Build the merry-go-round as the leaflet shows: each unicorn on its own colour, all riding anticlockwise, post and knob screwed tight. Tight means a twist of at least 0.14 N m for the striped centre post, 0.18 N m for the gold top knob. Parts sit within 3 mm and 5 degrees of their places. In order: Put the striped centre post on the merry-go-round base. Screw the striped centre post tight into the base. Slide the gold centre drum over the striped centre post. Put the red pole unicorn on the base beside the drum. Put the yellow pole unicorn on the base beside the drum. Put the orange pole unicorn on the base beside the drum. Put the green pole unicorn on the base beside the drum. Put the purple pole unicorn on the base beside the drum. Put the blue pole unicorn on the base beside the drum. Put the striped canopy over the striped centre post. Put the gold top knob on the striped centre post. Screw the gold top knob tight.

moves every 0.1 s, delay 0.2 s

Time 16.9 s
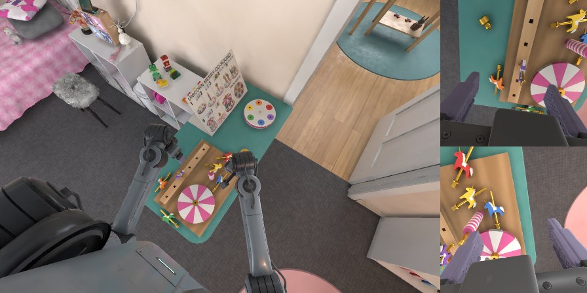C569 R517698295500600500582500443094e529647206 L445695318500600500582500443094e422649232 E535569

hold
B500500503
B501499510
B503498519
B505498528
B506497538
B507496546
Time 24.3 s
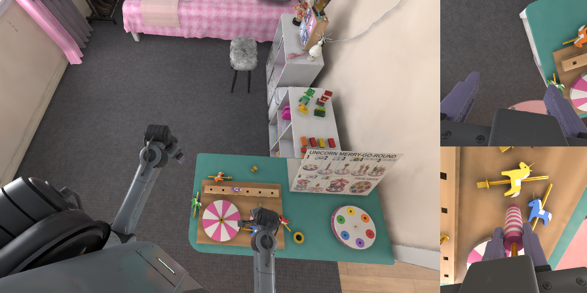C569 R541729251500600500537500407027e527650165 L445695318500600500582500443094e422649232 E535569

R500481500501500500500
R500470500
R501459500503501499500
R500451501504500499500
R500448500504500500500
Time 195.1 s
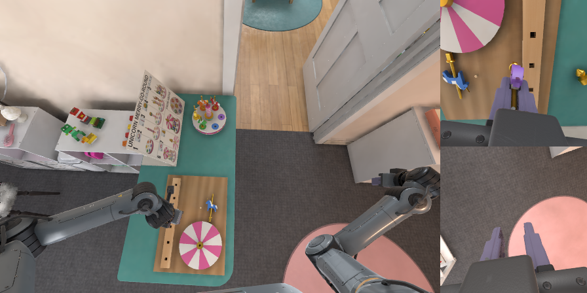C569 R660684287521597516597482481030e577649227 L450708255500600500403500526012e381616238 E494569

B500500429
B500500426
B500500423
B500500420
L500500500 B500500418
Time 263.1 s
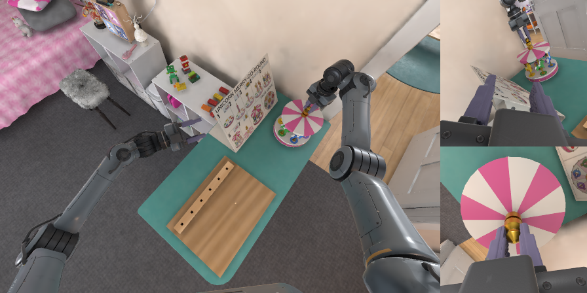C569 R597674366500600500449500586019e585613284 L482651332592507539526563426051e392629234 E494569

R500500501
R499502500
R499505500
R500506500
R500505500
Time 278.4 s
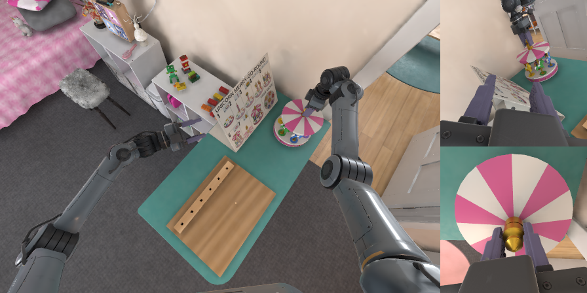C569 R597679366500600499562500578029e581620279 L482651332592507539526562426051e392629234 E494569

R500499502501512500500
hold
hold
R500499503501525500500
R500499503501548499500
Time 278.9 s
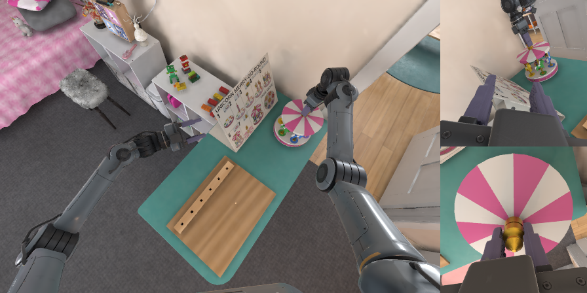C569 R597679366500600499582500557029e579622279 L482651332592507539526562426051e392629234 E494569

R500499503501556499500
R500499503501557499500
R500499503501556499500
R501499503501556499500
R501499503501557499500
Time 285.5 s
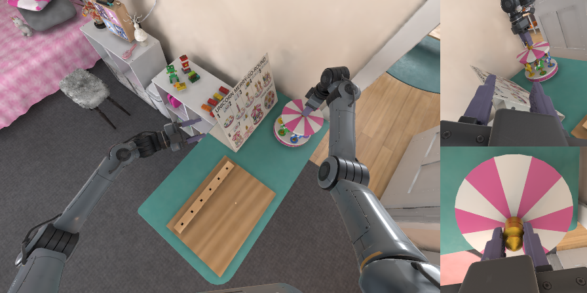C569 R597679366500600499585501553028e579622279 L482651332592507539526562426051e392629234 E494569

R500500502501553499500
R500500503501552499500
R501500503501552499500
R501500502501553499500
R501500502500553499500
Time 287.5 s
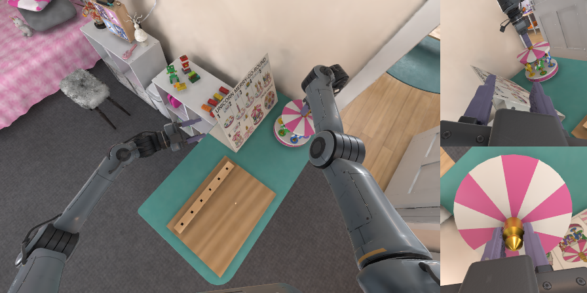C569 R597680367500600499407500463029e570604292 L482651332592507539526563426051e392629234 E494569

R500499500500514500500
R500499500500509500500
hold
hold
hold
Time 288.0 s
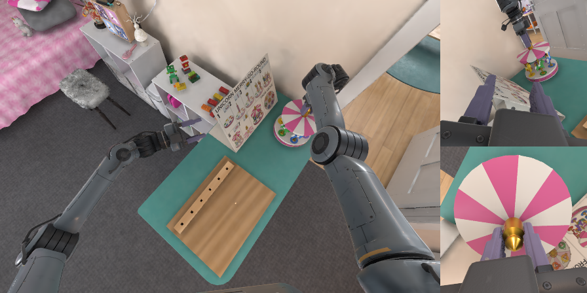C569 R597680367500600499401500484029e570603293 L482651332592507539526563426051e392629234 E494569

hold
hold
R501498500
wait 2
R500498501500507500500
R500498501500512500500
R501498500500514500500
R501499500500513499500
R500499500500512499500
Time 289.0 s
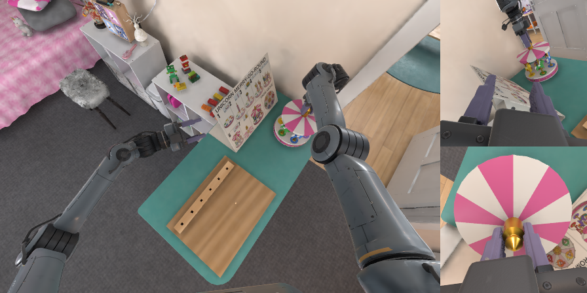C569 R597679367500600499400500498029e570602293 L482651332592507539526563426051e392629234 E494569

R500499500500509500500
R500499501500505500500
hold
hold
R500499500500501500520
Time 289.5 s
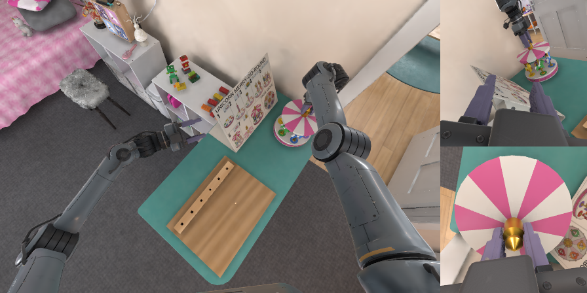C569 R597679367500600499401500511028e570600294 L482651332592507539526562426051e392629234 E494569

hold
hold
hold
R500500500
hold
R500499499
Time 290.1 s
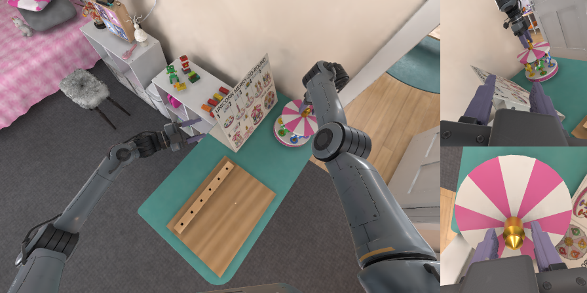C569 R597679367500600499401500512048e570600294 L482651332592507539526563426051e392629234 E494569

R500494493
R499488487
R498488487501500500500
R501491490502500499500e498516492
R506491492503501499500e510528483
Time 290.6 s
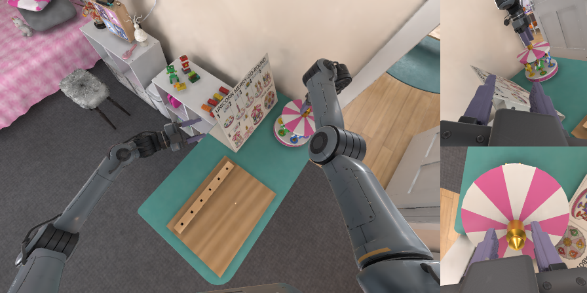C569 R597674362500600501401500512048e568604292 L482651332592507539526563426051e392629234 E494569

R501492490502500499500e521537474
R495494488501499500500e524531475
R494495487502499500522e527526475
R497493481506500499500e536530465
R497493473508500498500e540531455
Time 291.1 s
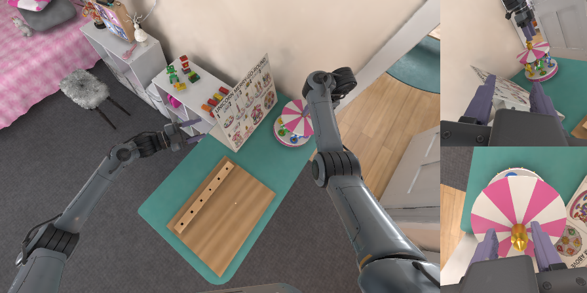C569 R597671357502600505401502511048e578620280 L482651332592507539526563426051e392629234 E494569

R496493468509500498500e537527452
R495492464511500497500e532527447
R495491459513500497500e524527440
R495492456514500497500e513525437
R496493458513500497500e502523439
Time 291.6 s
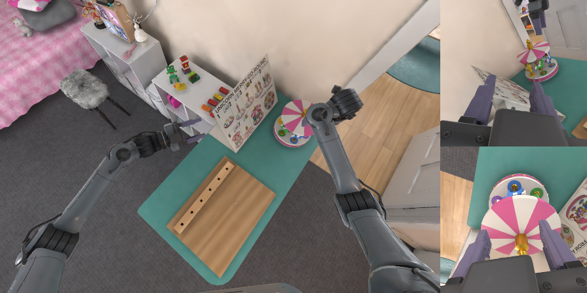C569 R594666339508597525401505512070e596635253 L482651332592507539526563426051e392629234 E494569

R497494465510500497500e496518448
R498496473508500497500e493512460
R500498486e495506478
R501499496501501500500
hold
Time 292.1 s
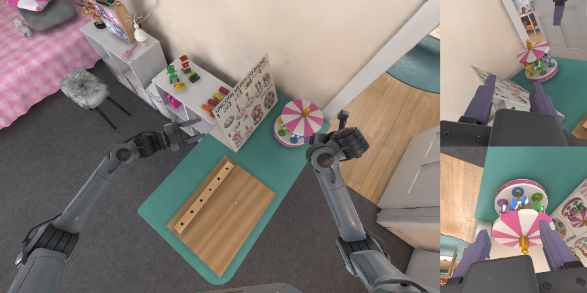C569 R593664322512590541401507512070e595644229 L482651332592507539526562426051e392629234 E494569

hold
hold
hold
R500501500
R500502500
hold
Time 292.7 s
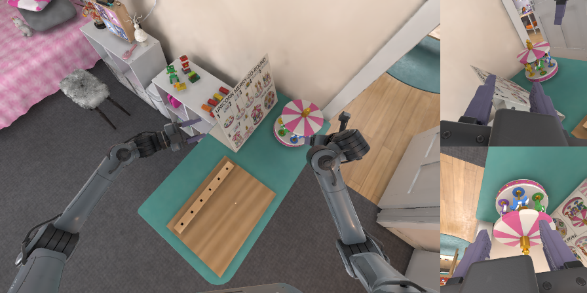C569 R593664323512590541401507513070e595644228 L482651332592507539526563426051e392629234 E494569

hold
hold
hold
hold
hold
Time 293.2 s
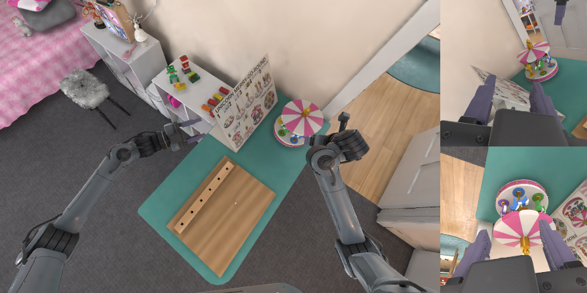C569 R593664323512590541401507513070e595644228 L482651332592507539526563426051e392629234 E494569

hold
hold
hold
hold
hold
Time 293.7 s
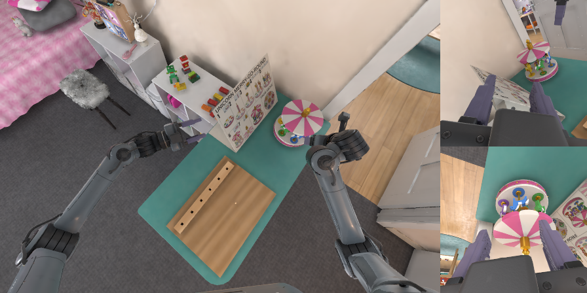C569 R593664323512590541401507513070e595644228 L482651332592507539526563426051e392629234 E494569

done
